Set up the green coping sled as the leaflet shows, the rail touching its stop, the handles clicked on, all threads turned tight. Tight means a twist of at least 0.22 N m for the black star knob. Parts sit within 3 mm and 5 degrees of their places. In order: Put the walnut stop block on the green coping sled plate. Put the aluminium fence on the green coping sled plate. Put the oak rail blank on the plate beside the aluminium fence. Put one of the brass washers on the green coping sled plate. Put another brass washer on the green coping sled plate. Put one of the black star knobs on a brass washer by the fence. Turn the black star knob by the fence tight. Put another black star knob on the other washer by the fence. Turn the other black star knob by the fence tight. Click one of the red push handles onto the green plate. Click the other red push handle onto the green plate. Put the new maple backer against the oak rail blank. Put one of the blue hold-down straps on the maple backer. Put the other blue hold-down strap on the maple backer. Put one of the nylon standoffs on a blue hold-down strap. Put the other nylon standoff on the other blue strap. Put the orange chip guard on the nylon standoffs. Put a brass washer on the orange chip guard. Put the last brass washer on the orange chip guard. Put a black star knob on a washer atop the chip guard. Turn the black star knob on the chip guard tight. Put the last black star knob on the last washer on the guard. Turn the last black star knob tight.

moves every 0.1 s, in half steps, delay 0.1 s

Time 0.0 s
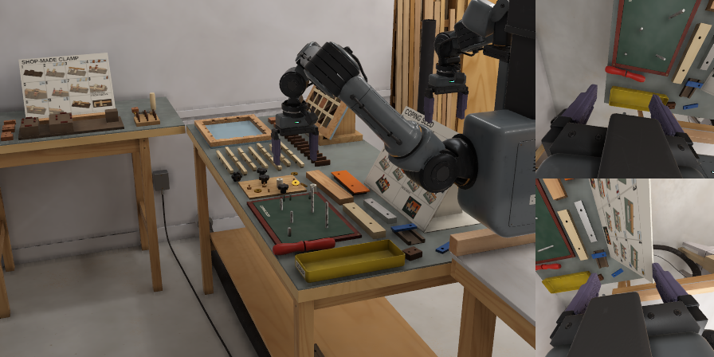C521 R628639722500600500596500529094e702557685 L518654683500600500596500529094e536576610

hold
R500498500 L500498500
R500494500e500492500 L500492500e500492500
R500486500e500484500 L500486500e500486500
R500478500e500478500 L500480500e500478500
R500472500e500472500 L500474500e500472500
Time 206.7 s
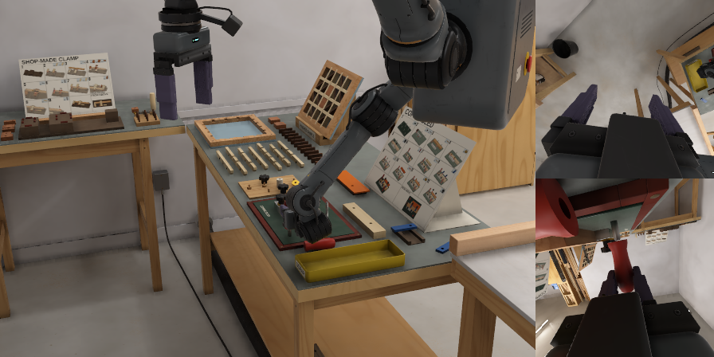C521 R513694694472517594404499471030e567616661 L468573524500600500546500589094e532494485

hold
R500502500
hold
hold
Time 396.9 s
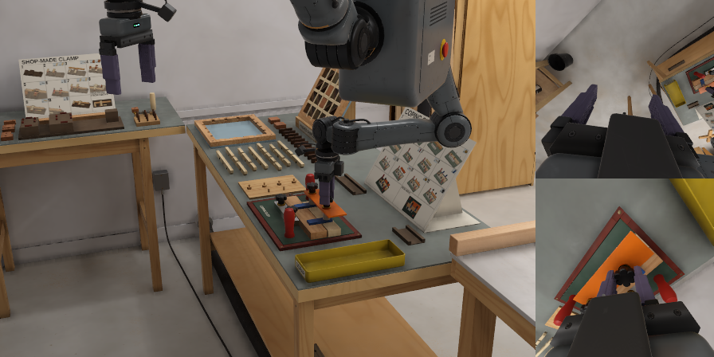C521 R542694705500600500447500415034e622634693 L436573568500600500547500588094e501495529

R498498500500522500500
hold
hold
hold
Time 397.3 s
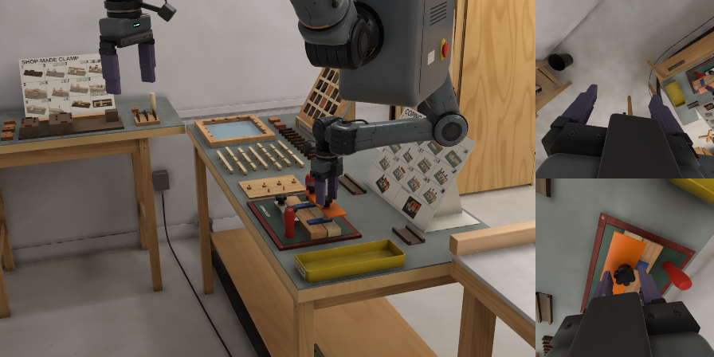C521 R541694705500600500433500426047e622634694 L436573568500600500547500588094e501495529

hold
hold
R500500500500456500500
R500500500500412500500
R500500500500396500500
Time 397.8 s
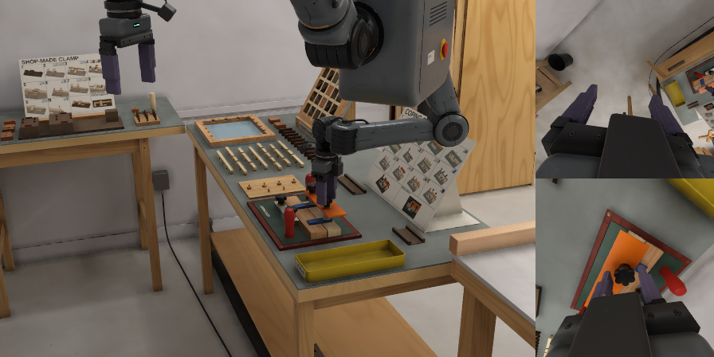C521 R541694705500600500461500408047e623634691 L436573568500600500547500588094e501495529

R502500500500396500500
R500500500500396500500
R500500500500396500500
R500500500500398500500
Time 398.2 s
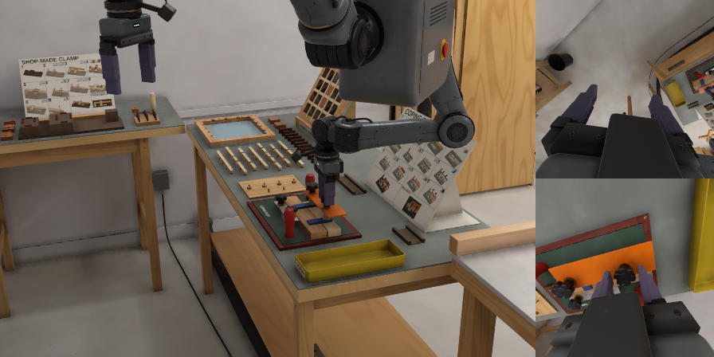C521 R541694705500600500540500408047e626633686 L436573568500600500547500588094e501495529

R500500500500396500500
R500500500500396500500
R500500500500396500500
R502500500498396500500
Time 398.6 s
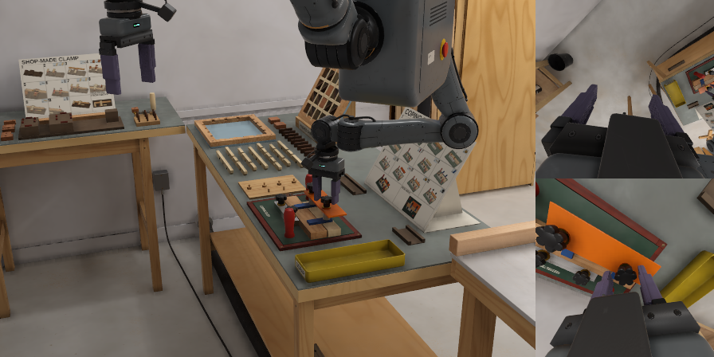C521 R541694705500600500594500465047e627633682 L436573568500600500547500588094e501495529

R500500500498396500500e498496464
R500500498500396500500
R500500500500396500500
R500500502500398500500
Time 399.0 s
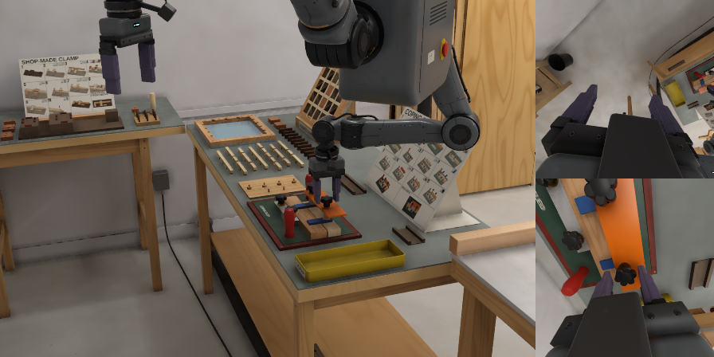C521 R541694705500600500590500544047e627632676 L436573568500600500547500588094e500494529

R498500500500398500500
R500500500500396500500
R500500500498396500500
R500500500498396500500
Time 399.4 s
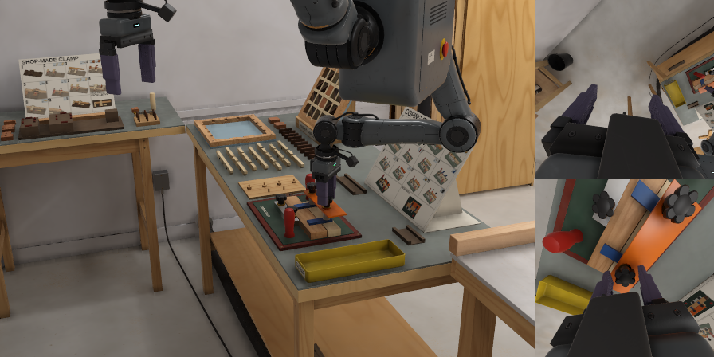C521 R541694705500600500531500595047e625632671 L436573568500600500547500588094e500494529

R500500500500396500500
R500500500500396500500
R500500500500396500500
R500500500500398500500e476506484
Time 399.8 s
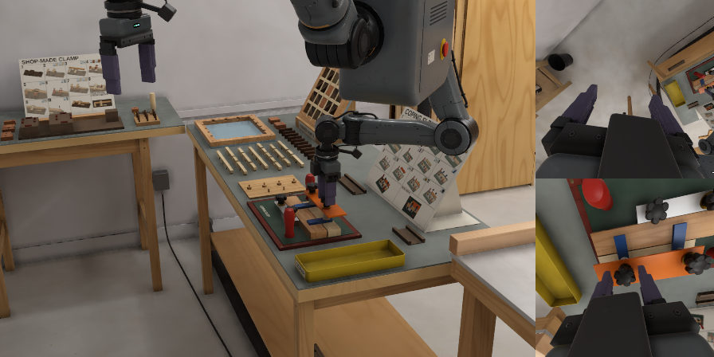C521 R541694705500600500453500588047e621633667 L436573568500600500547500588094e500494529

R502500500500398500500
R500500500500398500500
R498500500500406500460
R500500500500442500460
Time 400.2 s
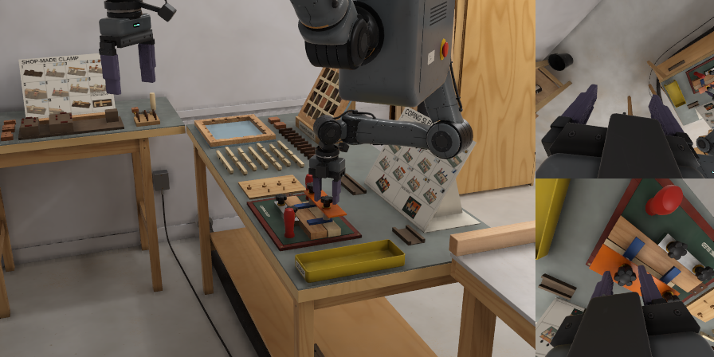C521 R541694705500600500405500530047e616634664 L436573568500600500547500588094e501494529

R500500500500478498460
hold
hold
R500500500500500502465
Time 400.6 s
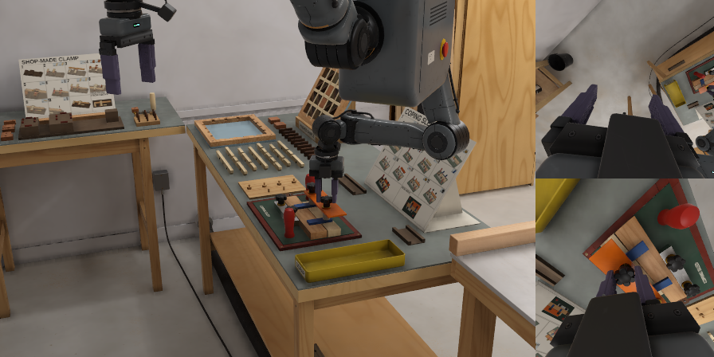C521 R541694705500600500402500520034e614634664 L436573568500600500547500588094e501494529

hold
hold
hold
R500500500500546500500
R500500500500592500500
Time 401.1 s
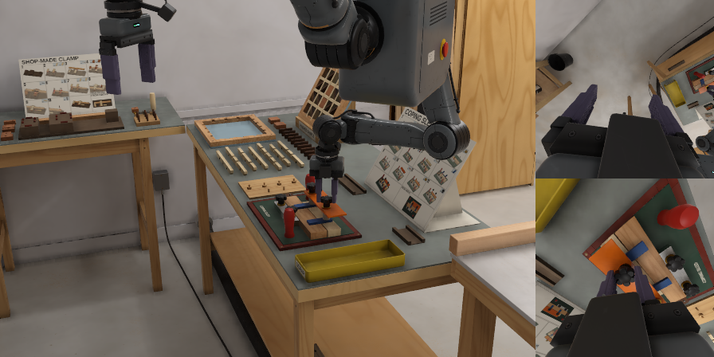C521 R541694705500600500403500525034e616634664 L436573568500600500547500588094e501495529

R500500500500606500500
R500500500500606500500
R500500500500606500500
R500500500500604500500
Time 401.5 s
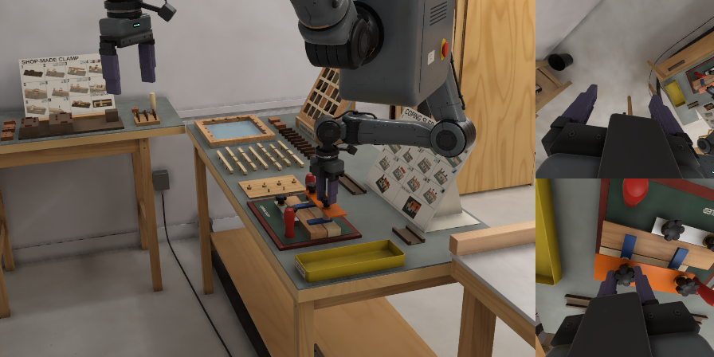C521 R541694705500600500452500588034e621633668 L436573568500600500547500588094e501495529

R500500500500604500500
R500500500500606500500
R500500500500606500500
R500500500500604500500
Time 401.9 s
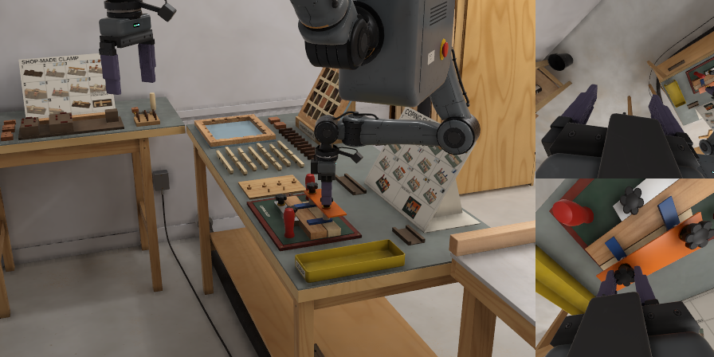C521 R541694705500600500531500595034e625632671 L436573568500600500547500588094e501495529

R500500500500604500500
R500500500500606500500
R500500500500606500500
R500500500500604500500
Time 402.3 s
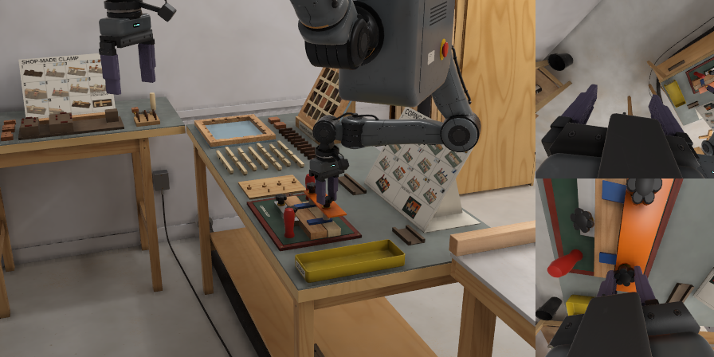C521 R541694705500600500590500543034e627632676 L436573568500600500547500588094e501495529

R500500500500604500500
R500498500500606500500
R500498500500606500500
R500498500500606500500e498502522
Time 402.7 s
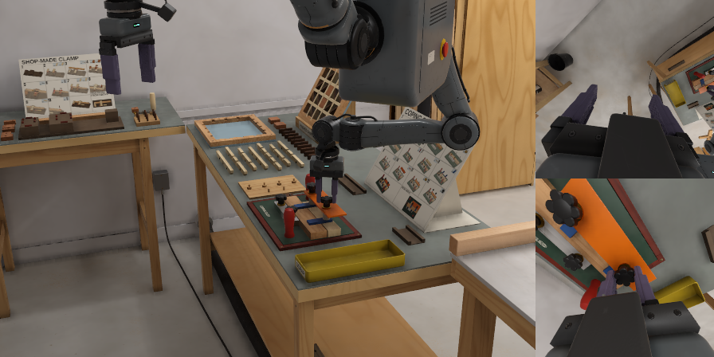C521 R541694705500600500593500464034e627632681 L436573568500600500547500588094e501495529

R500498500500604500500
R500498500500604500500
R500498500500606500500
R500498500500606500500
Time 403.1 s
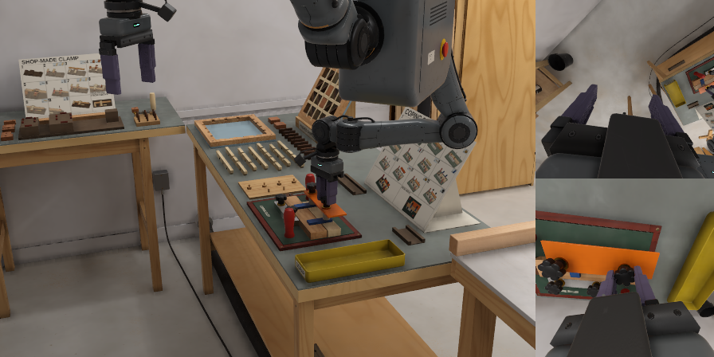C521 R541694705500600500537500407034e626633686 L436573568500600500547500588094e501494529

R500498500500604500500
R500498500500604500500e490504528
R500498500500604500500
R500498500500596500513
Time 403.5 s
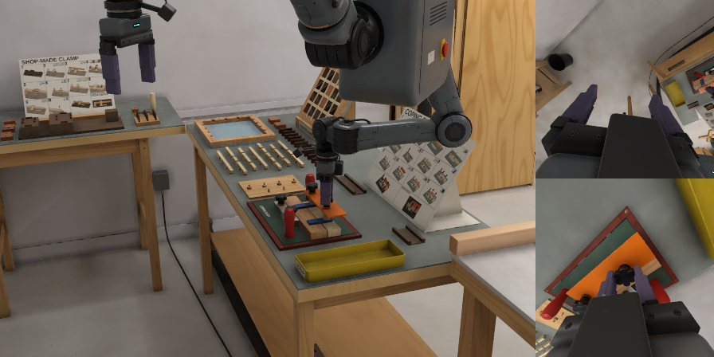C521 R541694705500600500459500409034e623634692 L436573568500600500547500588094e501495529

R500498500500560500500
R500498500500522500500
hold
hold
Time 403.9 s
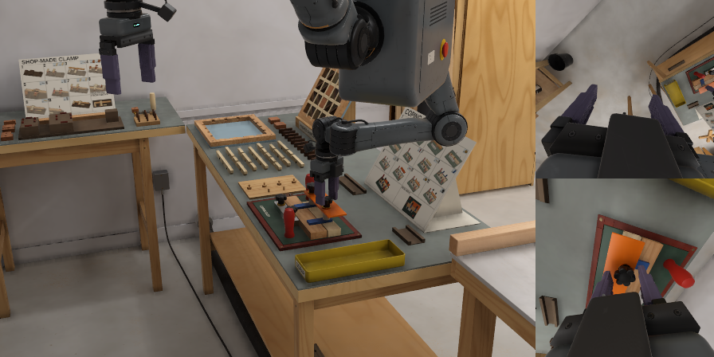C521 R541694705500600500428500431047e622634695 L436573568500600500547500588094e501495529

hold
hold
R500500500500454500500
R500500500500408500500
R500500498500392500500
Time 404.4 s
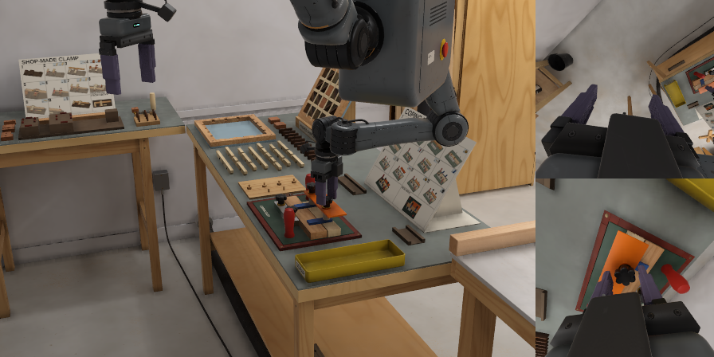C521 R541694705500600500456500410047e623634692 L436573568500600500547500588094e501495529

R500500500500392500500
R500500500500392500500
R500500500500392500500
R500500500500392500500
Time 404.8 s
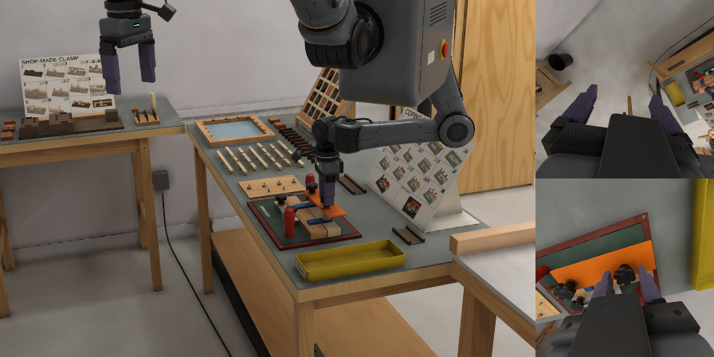C521 R541694705500600500538500407047e626633686 L436573568500600500547500588094e501495529

R500500500498392500500
R500500500498392500500
R500500498500392500500
R500500500500392500500
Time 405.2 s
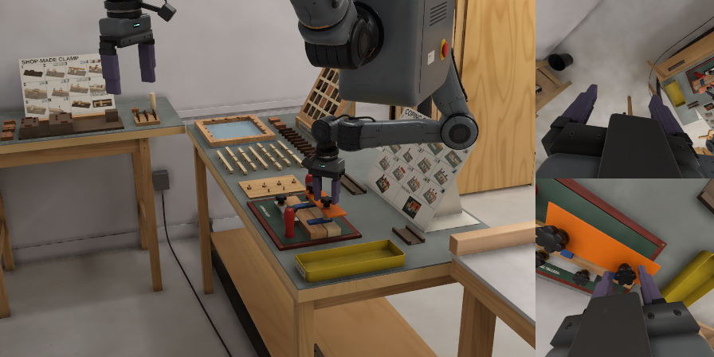C521 R541694705500600500594500466047e627632681 L436573568500600500547500588094e501495529

R500500500500392500500
R500500500500392500500
R500500500500392500500
R498500500498392500500
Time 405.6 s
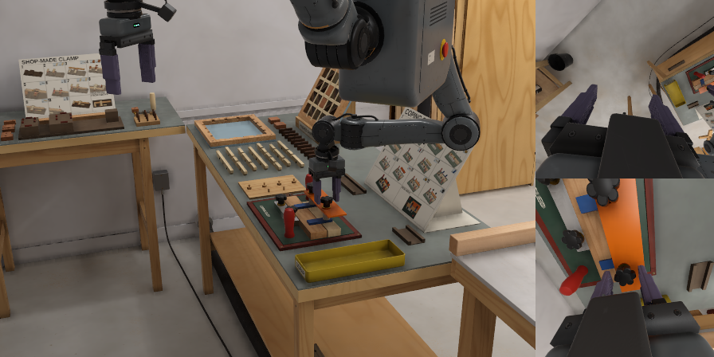C521 R541694705500600500588500547047e627632676 L436573568500600500547500588094e501495529

R500500500498392500500
R500500500500392500500e488500474
R500498500500394500500
R500500500500394500500
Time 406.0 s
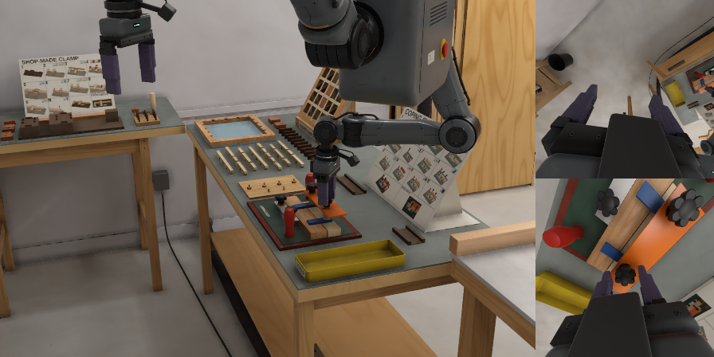C521 R541694705500600500524500597047e624632670 L436573568500600500547500588094e501494529

R500500500500402500460
R500500500500440500460
R500500500500478500460
hold
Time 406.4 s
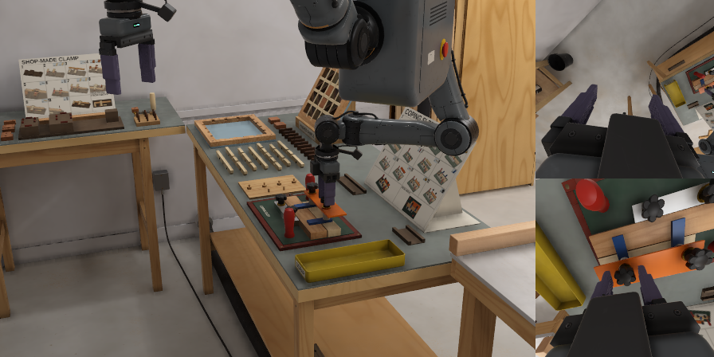C521 R541694705500600500476500597047e622633668 L436573568500600500547500588094e501495529

R500500500
R500500500500500500460
hold
hold
hold
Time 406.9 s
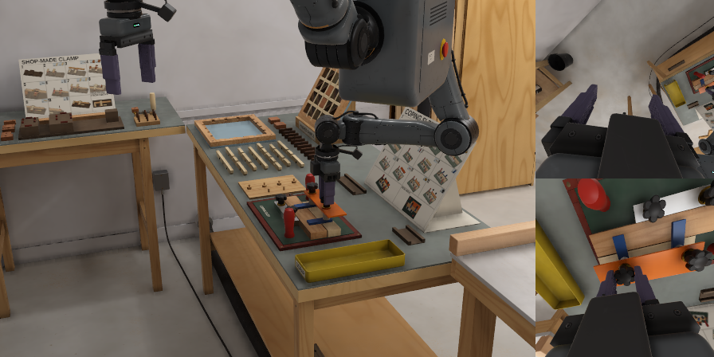C521 R541694705500600500476500597034e622633668 L436573568500600500547500588094e501495529

R500500500500544500500
R500500500500588500500
R500500500500602500500
R500500500500602500500
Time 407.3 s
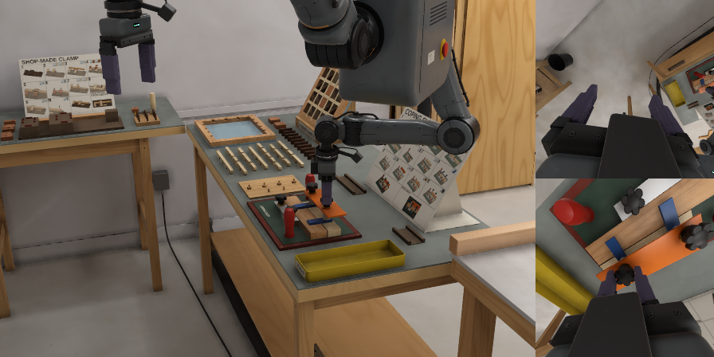C521 R541694705500600500528500596034e625632671 L436573568500600500547500588094e501494529

R500500500500600500500
R500500500500602500500
R500500500500602500500
R500500500500600500500
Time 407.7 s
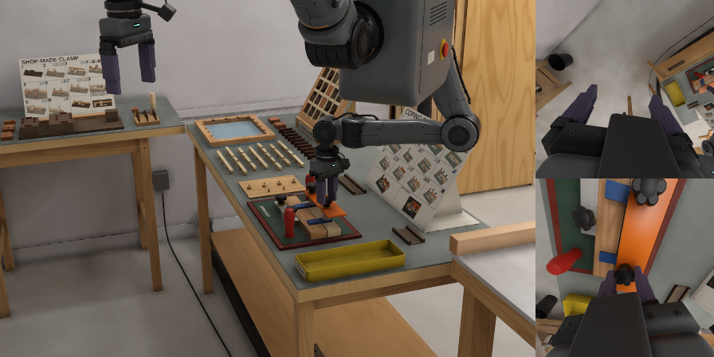C521 R541694705500600500588500548034e627632675 L436573568500600500547500588094e501495529

R500500500500602500500
R500500500500602500500
R500500500500602500500
R500500500500602500500
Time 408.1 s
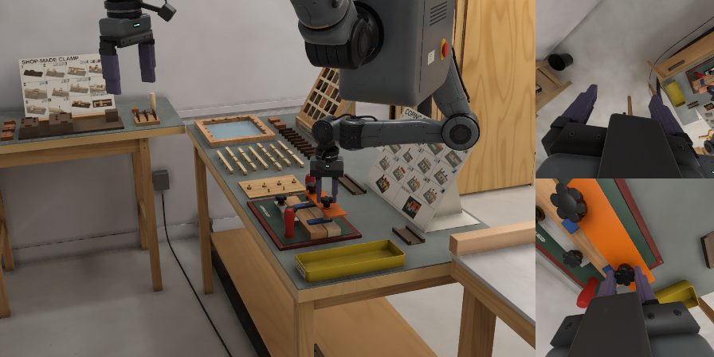C521 R541694705500600500596500471034e627632679 L436573568500600500547500588094e501494529

R500500500500600500500
R500500500500602500500
R498500500502602500500
R498500500502600500500
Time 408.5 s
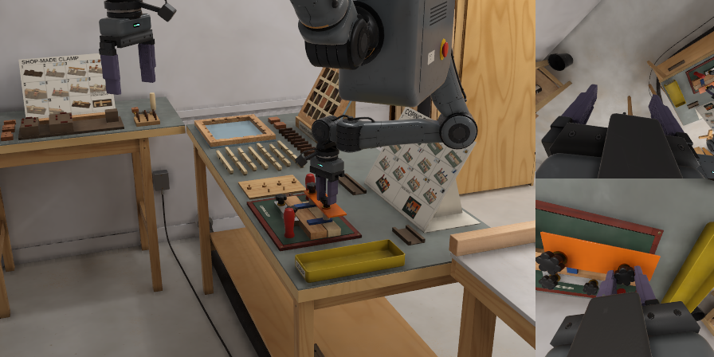C521 R541694705500600500547500412034e626633685 L436573568500600500547500588094e501494529

R498498500500600500500e494502522
R500498500502594500500
R500498500502558500500
R500498500500520500500
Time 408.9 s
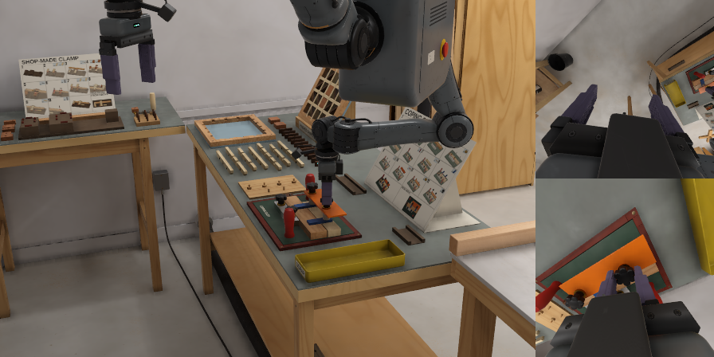C521 R541694705500600500486500401034e624634689 L436573568500600500547500588094e501495529

hold
hold
R500498500500520500500
R500498500500538500500
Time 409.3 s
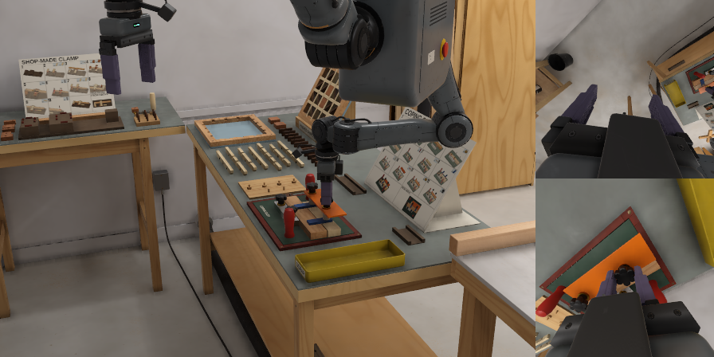C521 R541694705500600500478500403034e624634689 L436573568500600500547500588094e501495529

R500498500500528500500
hold
hold
R500498500500536500500
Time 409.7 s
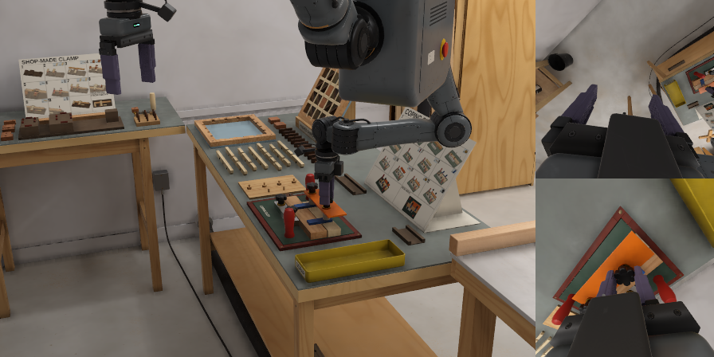C521 R541694705500600500466500406034e624634690 L436573568500600500547500588094e501495529

R500498500500564500500
R500498500500546500500
hold
hold
